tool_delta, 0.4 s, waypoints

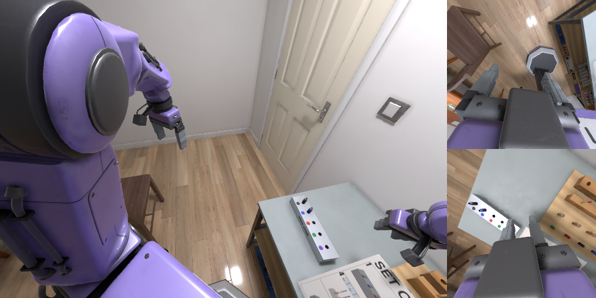R 517 506 173, 21 94 28, 80 0 -60, 32. L -185 336 412, 0 100 0, 86 0 -51, 94. Base. Camera 758, 0 68 73, 100 0 0

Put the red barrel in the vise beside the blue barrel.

R467619488494499516500 L500500500500500500500 B500500500
